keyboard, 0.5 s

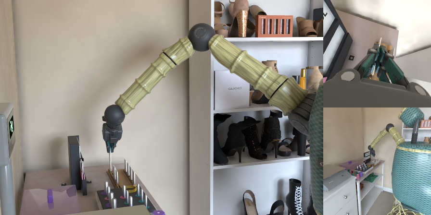R -244 443 1764, -19 74 64, 96 1 28, 3. Base. Camera 605, 0 15 99, 100 1 0

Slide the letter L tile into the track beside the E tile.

> a20 r14 s106 q1 x3
